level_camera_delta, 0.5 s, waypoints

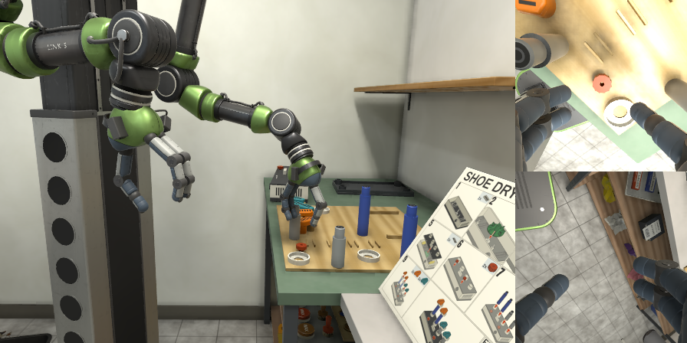R -150 157 546, 35 93 -12, 88 -37 -31, 60, tips 0 -39 145, 12 38 146, -12 38 146. L 117 297 865, 0 100 0, 67 0 -74, 54, tips 0 36 145, 12 -36 147, -12 -35 147. Base. Camera 396, 0 21 98, 100 -1 0

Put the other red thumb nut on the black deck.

R501500500500500500501t500500500i500500500m500500500 L500538500500500500501t500500500i500500500m500500500 B500500500
